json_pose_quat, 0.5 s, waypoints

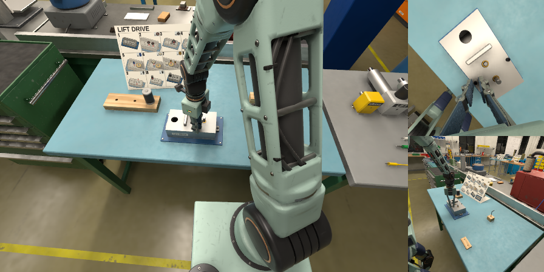R 420 177 88, 0 0 -100, 91 -42 0, 17. Base. Camera -11 137 692, 54 2 -84, 3 -100 0
{"arm": {"position": [0.420, 0.177, 0.088], "rotation": [0.000, 0.841, 0.541, 0.001], "gripper": 0.017}, "base": [0.000, 0.000, 0.000]}

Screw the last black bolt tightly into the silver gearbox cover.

{"arm": {"position": [0.420, 0.177, 0.087], "rotation": [0.001, 0.436, 0.900, -0.001]}}
